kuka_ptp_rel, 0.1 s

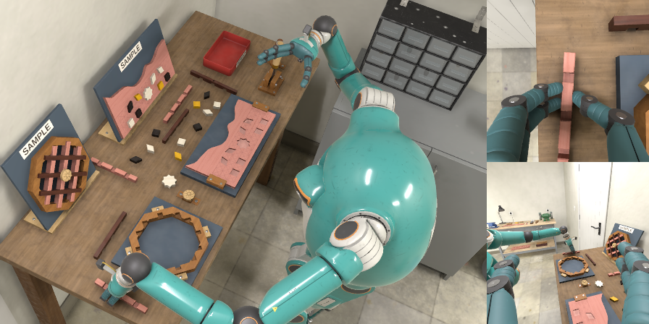R joints 15 56 44 136 125 -65 76, 304 -222 388, 40 91 -7, 92 -40 -1, 126, tips 0 -75 146, 12 74 147, -12 74 147. L joints 55 58 -33 73 -113 77 -88, 606 386 23, 33 -8 -94, -27 -96 -1, 11, tips 0 13 145, 12 -14 147, -12 -15 146. Torso joints 477. Base. Camera 301 945 1462, 3 -60 -80, -97 -21 12

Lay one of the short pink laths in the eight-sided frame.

L: PTP_REL {A1 0.82, A2 0.78, A3 0.20, A4 1.53, A5 0.71, A6 1.60, A7 0.65}
L: GRIP(0.0)
